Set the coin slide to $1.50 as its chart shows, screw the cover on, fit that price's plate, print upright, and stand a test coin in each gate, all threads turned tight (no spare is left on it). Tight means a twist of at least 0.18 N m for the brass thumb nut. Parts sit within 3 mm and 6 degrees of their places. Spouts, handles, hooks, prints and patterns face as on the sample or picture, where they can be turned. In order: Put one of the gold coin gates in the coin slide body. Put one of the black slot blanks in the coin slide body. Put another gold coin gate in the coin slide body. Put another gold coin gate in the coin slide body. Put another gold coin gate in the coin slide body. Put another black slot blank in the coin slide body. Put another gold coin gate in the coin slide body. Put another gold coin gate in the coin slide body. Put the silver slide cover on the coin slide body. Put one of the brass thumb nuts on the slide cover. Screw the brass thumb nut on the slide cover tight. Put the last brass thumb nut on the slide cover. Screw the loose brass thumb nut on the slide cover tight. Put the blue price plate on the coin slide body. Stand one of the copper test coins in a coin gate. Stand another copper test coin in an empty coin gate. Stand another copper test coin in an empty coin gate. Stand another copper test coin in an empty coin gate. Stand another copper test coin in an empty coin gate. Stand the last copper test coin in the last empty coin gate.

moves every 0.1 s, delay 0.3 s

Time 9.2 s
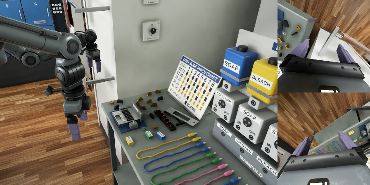C531 R450626404499600500495500600094e406518359 L419650581500600500430500571094e340617541

B488485579
B487485580
R501500500500500499500 B487485582
B487485582
B488485582
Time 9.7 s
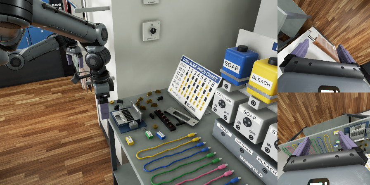C531 R466626437500600500463500593094e436518377 L379650593500600500410500544094e319617532

B488485581
B487485580
B487485578
B488486576
R500500500 B489486574
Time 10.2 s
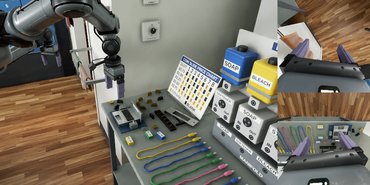C531 R471626468500600500438500579094e461518406 L343650593500600500401500517094e301617516

B489487570
B490488566
B490489562
B491490557
B492490552
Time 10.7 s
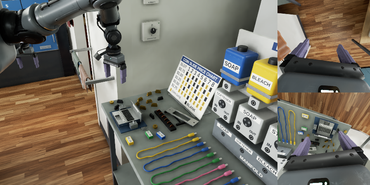C531 R467626499500600500419500558094e474518436 L309650583500600500401500489094e291617498

B493491546
B493493540
B494494534
B495495528
B497496522
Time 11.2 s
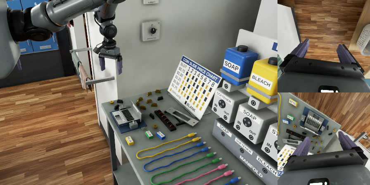C531 R459626519500600500409500541094e479518458 L288650571500600500405500470094e286617484

B498498515
B499499508
hold
hold
hold
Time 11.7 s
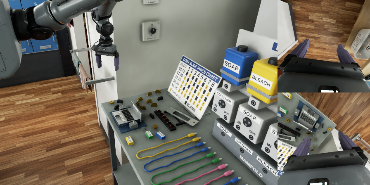C531 R455626526500600500406500534094e479518467 L280650566500600500407500463094e285617478

hold
R500501500 L500501500
R500506500e500506500 L500506500e500506500
R500513500e500513500 L500513500e500513500
R500519500e500519500 L500519499e500519500
R500523500e500521502 L500523500e500521499
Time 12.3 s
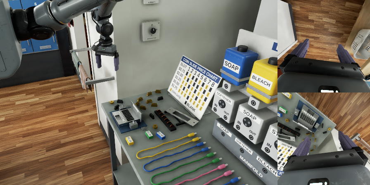C531 R455628526500600500406500534094e479519467 L280653566500600500407500463094e285617478

R500525500e501522502 L500525500e500521499
R500522500e500521501 L500522500e500520500
R500519500e500520500 L500520500e500520500
R500519500e500519499 L500519500e500520500
R500521500e500520500 L500520500e500520500
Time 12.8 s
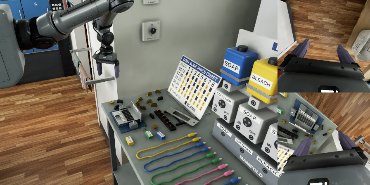C531 R455639526500600500406500534094e479531468 L280664566500600500407500463094e285629478

R500520500e500520500 L500520500e500520500
R500519500e500520500 L500520500e500520500
R500519500e500520499 L500519500e500520500
R500519500e500520499 L500519500e500520500
R500518500e500519499 L500518500e500520501
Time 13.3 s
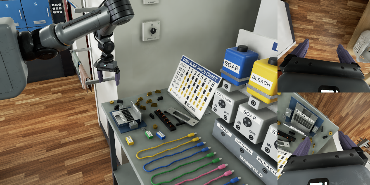C531 R455651526500600500406500534094e479542468 L280675566500600500407500463094e285640478

R500514500e499518497 L500514500e500519501
R500507500e499510497 L500507500e500512501
hold
hold
hold
